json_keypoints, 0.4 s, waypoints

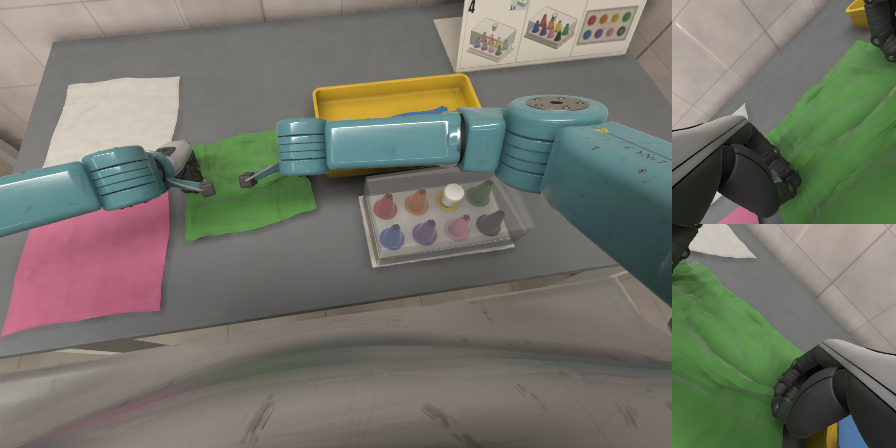R 481 12 13, -1 0 -100, 100 4 -1, 3, tips 17 46 119, 21 60 123, 4 67 122. L 476 204 12, 1 0 -100, -100 -3 -1, 0, tips 12 -39 121, 20 -43 123, 4 -58 122. Base. Head -9 66. Camera 118 -9 545, 41 -6 -91, -15 -99 0
{"right": {"points": [482.0, 11.9, 133.1, 469.8, 11.8, 13.1, 492.5, 12.6, 13.0], "thumb": [16.7, 45.7, 118.6], "index": [21.3, 60.2, 123.1], "middle": [4.1, 66.6, 122.3]}, "left": {"points": [474.1, 204.6, 132.2, 465.6, 203.8, 12.1, 485.6, 204.4, 12.4], "thumb": [11.6, -39.2, 121.0], "index": [20.3, -42.7, 122.9], "middle": [4.1, -58.2, 121.6]}, "base": [0.0, 0.0, 0.000], "head": [-0.150, 1.149]}

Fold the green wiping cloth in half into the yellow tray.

{"right": {"points": [482.4, 12.4, 133.2, 471.6, 12.2, 13.2, 491.6, 13.0, 13.1], "thumb": [18.8, 62.2, 111.6], "index": [19.7, 42.1, 116.8], "middle": [4.1, 61.7, 121.3]}, "left": {"points": [474.5, 204.5, 132.3, 465.8, 203.8, 12.2, 485.8, 204.4, 12.4], "thumb": [14.9, -43.4, 124.4], "index": [21.3, -46.9, 124.9], "middle": [4.1, -55.7, 125.1]}, "base": [0.0, -0.1, 0.000], "head": [-0.151, 1.149]}
